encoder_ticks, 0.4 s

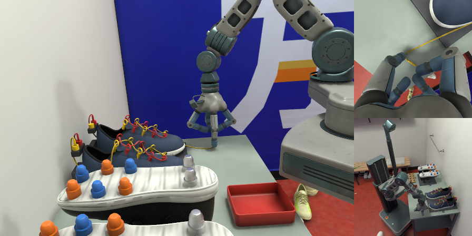R joints 46 -70 35 114 -7 34 65, 478 53 32, -8 7 -99, 80 -60 -11, 29, tips 0 -38 167, 21 0 125, 0 11 128, -21 0 125. Torso joints 572. Base. Camera -122 708 433, 72 -60 -34, -66 -75 -7
2571,1251,2446,3342,1971,2434,2783,29,0,-38,167,21,0,125,0,11,128,-21,0,125,572,0,0,2048

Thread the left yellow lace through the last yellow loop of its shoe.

2571,1251,2446,3342,1971,2434,2783,62,0,-82,163,20,0,125,0,0,123,-21,0,125,572,0,0,2048
